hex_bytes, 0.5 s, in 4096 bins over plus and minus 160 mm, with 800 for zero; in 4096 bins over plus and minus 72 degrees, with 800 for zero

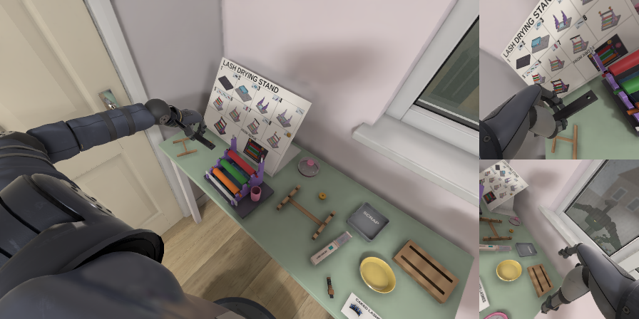R 454 475 20, 8 94 33, 21 -34 92, 96, tips 15 -12 123, 24 105 125, 7 107 126, -10 40 65, -21 39 60. L -161 592 587, -3 99 11, -61 7 -79, 17, tips 15 -31 124, 24 -63 125, 6 -63 125, -10 -42 56, -22 -42 51. Base. Head 33 51. Camera 703, 0 78 62, 100 0 0

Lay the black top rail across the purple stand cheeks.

800800800800800800000800800800800800800800800800800800800800800800C1E6FF4BA808846881FA6800800800800800800800800800800800800800800800800800800800800
